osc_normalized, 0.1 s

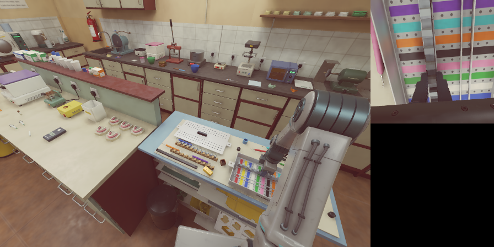R 489 -165 39, 0 0 -100, -95 30 0, 13. Base. Camera 7 165 724, 75 14 -64, 18 -98 0

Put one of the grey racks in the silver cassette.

[0.000, 0.000, -0.014, 0.000, 0.000, 0.000, 1.00, 0.000, 0.000, 0.000]
